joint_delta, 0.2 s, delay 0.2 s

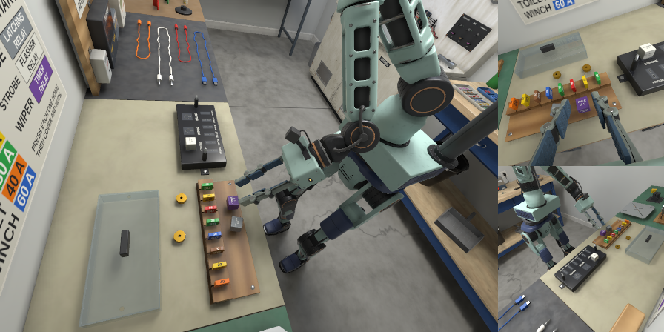R joints 40 50 62 142 -134 66 -47, 511 42 967, 72 -14 -68, -20 -98 -1, 44. Torso joints 418. Base. Camera 722 289 1445, -40 -50 -77, -90 38 21

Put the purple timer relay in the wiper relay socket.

R493515487496485505504500 B500500500
